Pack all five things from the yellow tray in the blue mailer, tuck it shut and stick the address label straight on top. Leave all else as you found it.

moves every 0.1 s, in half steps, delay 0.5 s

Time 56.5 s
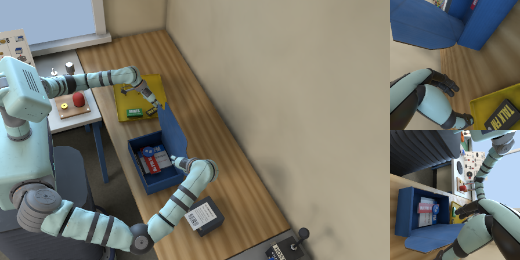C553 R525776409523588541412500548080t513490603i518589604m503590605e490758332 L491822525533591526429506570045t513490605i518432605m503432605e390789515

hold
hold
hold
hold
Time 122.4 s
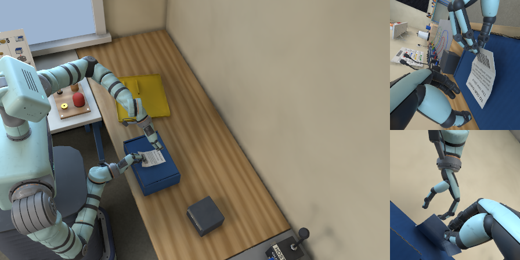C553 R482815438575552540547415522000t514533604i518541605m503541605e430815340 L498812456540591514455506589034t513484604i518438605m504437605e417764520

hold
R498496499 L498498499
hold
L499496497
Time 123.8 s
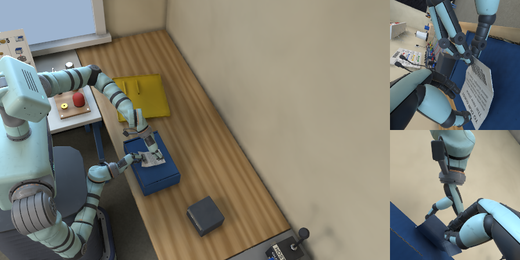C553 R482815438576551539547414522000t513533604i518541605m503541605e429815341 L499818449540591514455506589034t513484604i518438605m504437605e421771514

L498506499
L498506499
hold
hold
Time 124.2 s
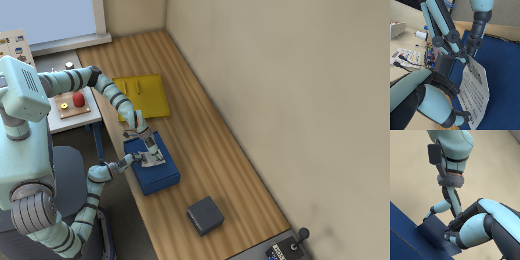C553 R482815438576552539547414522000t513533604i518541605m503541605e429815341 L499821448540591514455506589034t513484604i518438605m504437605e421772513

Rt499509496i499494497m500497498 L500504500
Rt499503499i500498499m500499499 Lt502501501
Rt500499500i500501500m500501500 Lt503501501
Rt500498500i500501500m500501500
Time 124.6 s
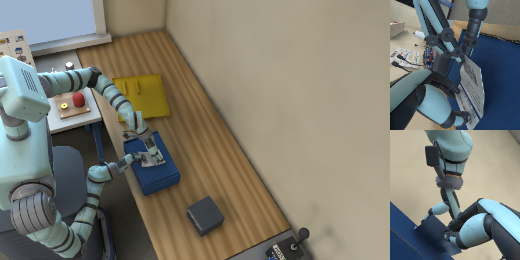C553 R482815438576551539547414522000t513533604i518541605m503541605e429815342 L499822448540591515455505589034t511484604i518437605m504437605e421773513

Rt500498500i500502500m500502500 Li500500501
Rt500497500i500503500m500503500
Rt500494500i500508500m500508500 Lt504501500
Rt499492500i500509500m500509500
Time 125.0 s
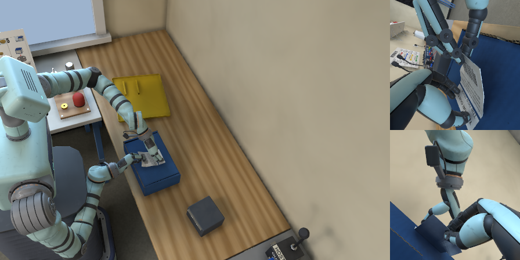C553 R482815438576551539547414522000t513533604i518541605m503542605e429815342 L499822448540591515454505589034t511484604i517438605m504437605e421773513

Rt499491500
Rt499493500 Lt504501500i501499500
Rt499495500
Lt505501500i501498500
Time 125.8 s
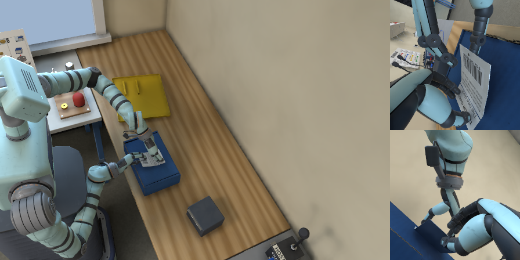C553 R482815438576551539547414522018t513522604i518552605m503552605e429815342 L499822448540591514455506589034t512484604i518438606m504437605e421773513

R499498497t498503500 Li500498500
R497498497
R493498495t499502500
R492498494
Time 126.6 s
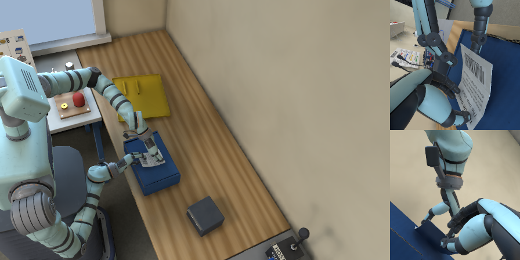C553 R482815438576551539547414522018t513522605i518552605m503552605e429815341 L499822448540591515455505589034t512484605i518437605m504437605e421773513

R483494489
R476500484t500501500 Lt503503501i500501500
R472508480t501501500
R465512475t501502500e485500474 Lt502503501
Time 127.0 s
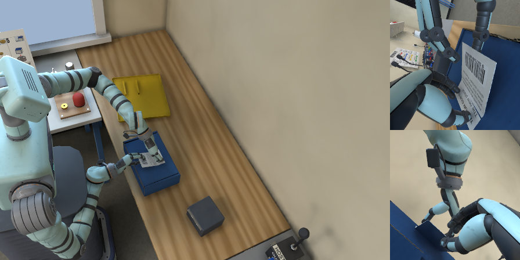C553 R480815437576552539547414522017t513522605i518552605m503552605e428815341 L499822448539591515455505589034t513484605i518436605m504437605e421773513

R461514473
R463514474
R471510477
R483504489 Lt501503501
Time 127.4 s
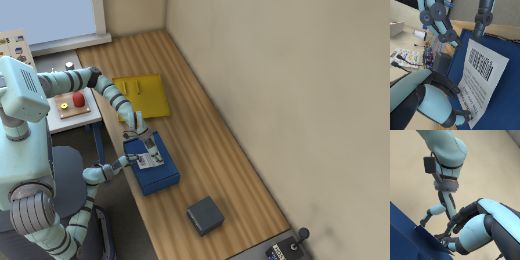C553 R476815435576551539547414522015t511524604i518552605m503552605e425815338 L499822448539591515455505589034t514483604i518437605m504437605e421773513

hold
hold
hold
Lt501504500
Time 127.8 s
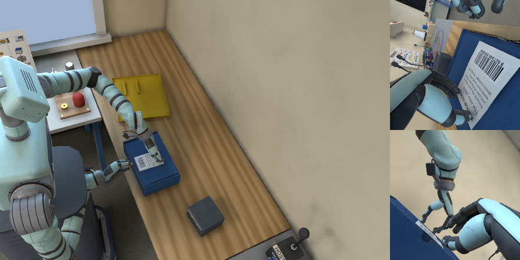C553 R468818429576551539547414522014t512526604i518552605m503552605e421815332 L499822448539591515455505589034t514483604i518437605m504437605e421773513

hold
R502498501
hold
Lt501504501
hold
Lt500504501
R500502500
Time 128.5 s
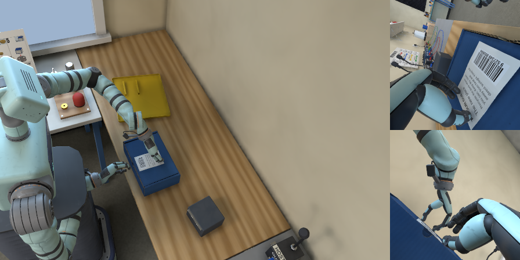C553 R466819428576551539547414522014t512526604i518552605m503552605e419815331 L499822448539591515454505589034t513484604i518437605m504437605e421773513

R502514501498500504500
R501526503494500508500
R501538503492500510500
R504544502492498510500
R506538502494498510500 Lt501505500
R507528503495500507500 L499506502
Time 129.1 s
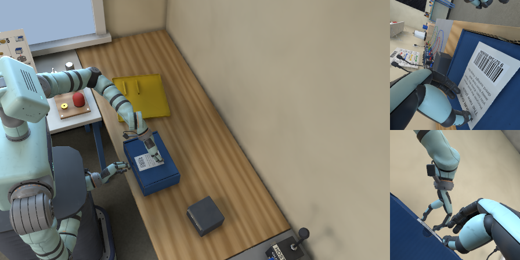C553 R466819428576551539547414522014t512526604i518552605m503552605e419815331 L499822448539591515454505589034t513484605i518438605m504437605e421773513

R508520506 L491506496
R508512506499500502500 L482504491
R506504502 L477504488
L478504486
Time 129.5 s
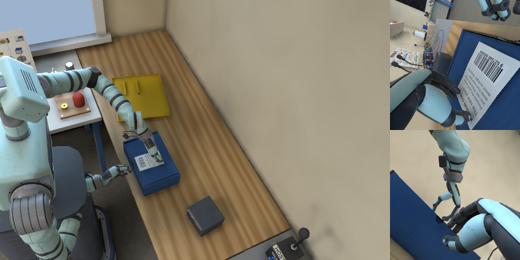C553 R467828428572558537552419526014t512526604i518552605m503552605e418815331 L499822448539591515454505589034t513484605i518437605m504437605e421773513

L484504491t503496500i501502500m500501500
Lt503490499i500505499m500502499
Lt503485498i500508499m500504499
hold
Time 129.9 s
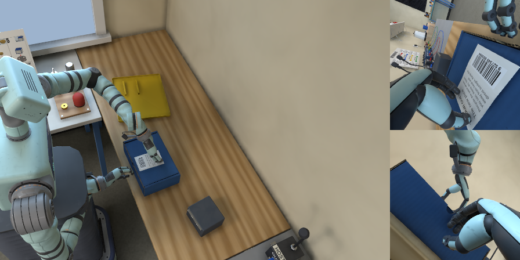C553 R469833429570561536555421528014t512526604i518552605m503552605e419816333 L498822447540591515454505589036t511487604i517438605m504437605e420774513

L496502498t502493499i501503500m500501500
L485504494t501501500i501500500
L474504489t500509502i501495501m500497501
L467504484t500509502i501493501m500497501
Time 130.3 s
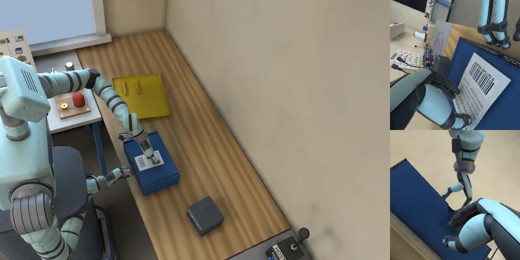C553 R469833429570561536555421528014t512526604i518552605m503552605e419816333 L495822445540590515455505589036t511486604i517438605m504438605e419775513

L473504487t500509502i502493501
Lt502507501i502494501
Lt503506500
hold
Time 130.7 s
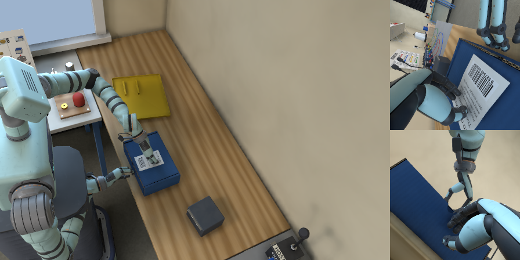C553 R469833429570561536555421528014t512526604i518552605m503552605e419816333 L494822444540591515455506589021t513475603i517443605m504440604e418776513

L500498500500500500500i501497500
Lt503503500
hold
Lt502501501i499502500
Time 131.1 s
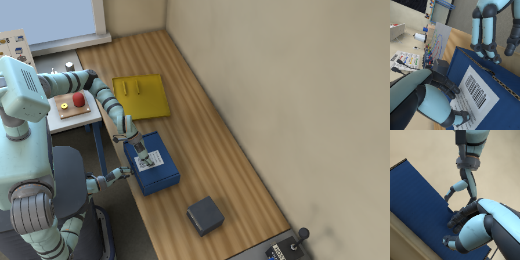C553 R469833429570561536555421528014t512526604i518552605m503552605e419816333 L489822442540590515455506589033t511483605i518437605m504438605e416777513

Li499503500
L491502496t502500501
L478508491
L467512486t504500500
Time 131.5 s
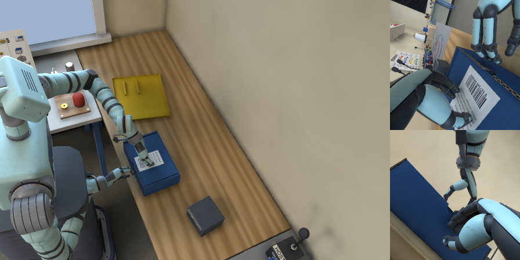C553 R469833429570561536555421528014t512526604i518552605m503552605e419816333 L489822442540590515455506589037t512486604i519435606m504438605e416777513

L463512485t506499500
L466512484
L469510485t508499500
L473510487
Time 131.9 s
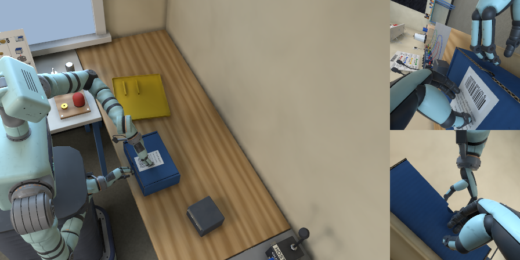C553 R469833429570561536555421528014t512526604i518552605m503552605e419816333 L488822442540590515455506589036t510486605i517437605m504438605e416777513

Lt509499500i502501500
L493510497t510499501
L494510498
Lt511499501i503501500
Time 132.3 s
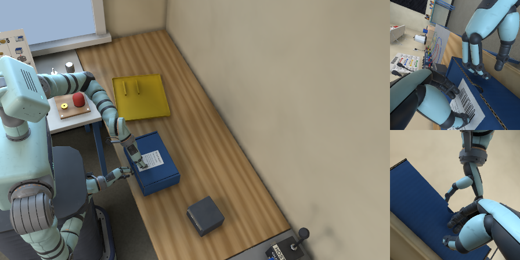C553 R469833429570561536555421528014t512526604i518552605m503552605e419816333 L481823439541590515455506589035t509485604i516437605m504438605e413781513

R497496492 L494504498t512499500
R492492477 L494488500
R496486462t500496500i500504500m500504500 L493474506497498501500t512500500i502499500m500498500
R509476447498496504500 L488464523493490497500t504501500i500498500
R524466436496492505500t500495500i500505500m500505500 L481462542489482495500t495503500i499496500m500497500
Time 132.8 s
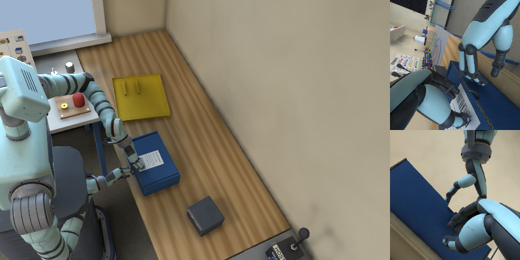C553 R469833429570561536555421528014t512526604i518552605m503552605e419816333 L479823438541590515455506589035t509485604i517437605m504438605e411782513

R535460430495490507500t501493500i500508500m500507500e535470419 L474468558484476496500t492503500i498497500
R541454426493490506500t501496500i500505500m500504500e545460417 L472472567483472495500t493505500i499496500m500496500
R544452425493490506500t500492500i500508500m500508500e545452417 L471472570483472495500t496504500i499497500
R543454427495490507500t500496500i500503500m500503500e544444419 L471472570481472494500t498504500i500497500m500497500
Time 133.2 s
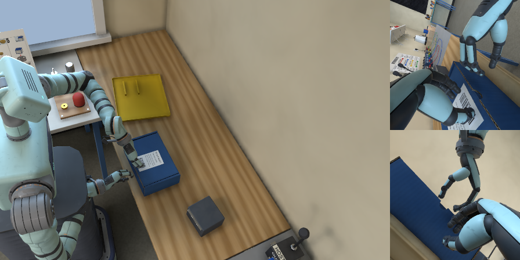C553 R469832423570562536555422528017t512525604i518554605m503554605e418815328 L478819439540591514453507588034t521484605i520437605m504437605e411780514

R541456428495490507500t500492500i500507500m500508500e545434421 L471472570482470492500t499503500i500497500m500497500
R538458435496492505500t500497500i500503500m500503500 L468472571483470493500t499504500i500497500m500497500
R528468453497494503500t500492500i500508500m500508500 L468472571483470495500t500504500i500496500m500496500
R516480472497496503500t500491500i500509500m500509500 L470474572483470495500
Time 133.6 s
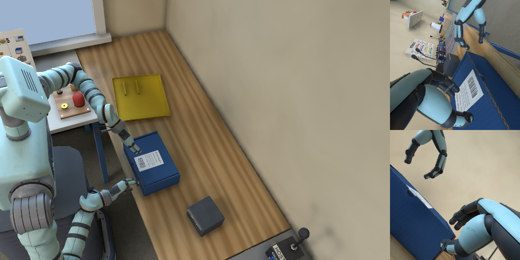C553 R477823408563567538557426537029t513519604i518561605m503560605e425808311 L473812452541591511438519576042t514488605i518433605m504433605e397777522

R505490487 L471474570483472493500t500504500i500496500m500496500
L473474565485474494500t500504500i500496500m500496500
L479480552487478495500i500497500
L484486534491484496500
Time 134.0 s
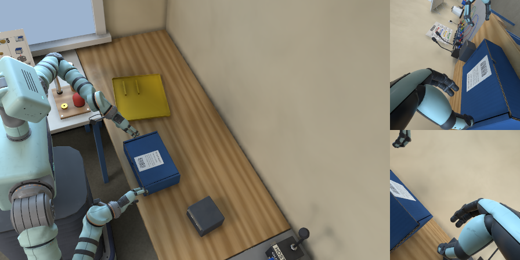C553 R485814393557572540557430543042t513512604i518567605m503567605e435794293 L466806468543590507424531557049t513492605i518430605m503430605e378770527

hold
L499496502
hold
hold
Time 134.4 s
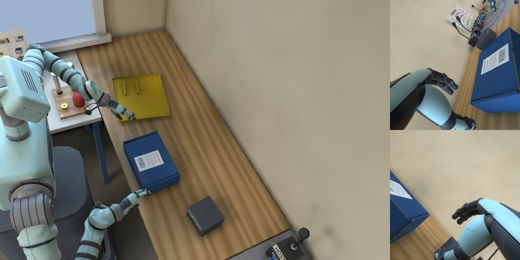C553 R487812391555573540557432545059t512504604i518575605m503575605e437789289 L461801483545589504416541537058t513496605i518425605m503425605e361761528

hold
hold
R497498497
hold
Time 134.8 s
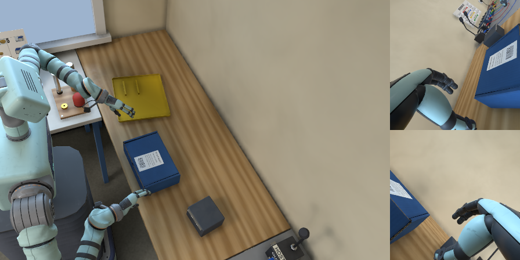C553 R487812391555573540557432545059t513504604i518575605m503576605e437789289 L459800486546589504415543531060t513497605i518424605m503424605e356760527

hold
hold
hold
hold
hold
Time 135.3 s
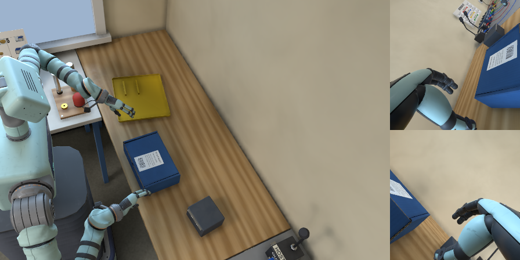C553 R487813391555573540557432545059t513504604i518575605m503576605e437789289 L459800486546589504415543531060t513497605i518424605m503424605e356760527

hold
hold
hold
hold
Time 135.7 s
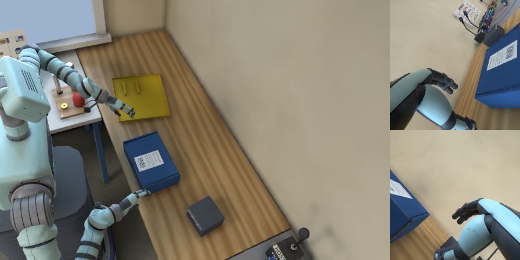C553 R487813390555573540557432545059t513504604i518575605m503576605e437789289 L460800486546589504415543531060t513497605i518424605m503424605e356760527

hold
hold
hold
hold
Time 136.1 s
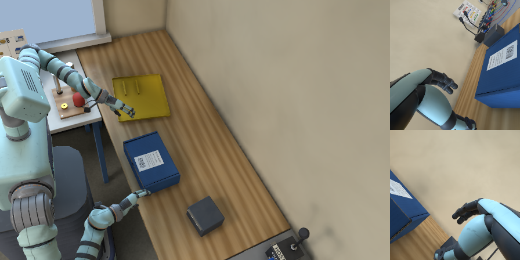C553 R487813390555573540557432545059t513504604i518575605m503576605e437789289 L460800486546589504415543531060t513497605i518424605m503424605e356760527

done
